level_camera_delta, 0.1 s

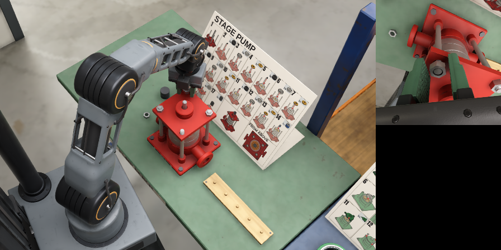R 18 1056 789, 0 100 1, 96 0 -28, 28. Base. Camera 1254, 2 85 53, 100 -2 0

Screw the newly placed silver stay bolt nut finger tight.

R500498500501447499500
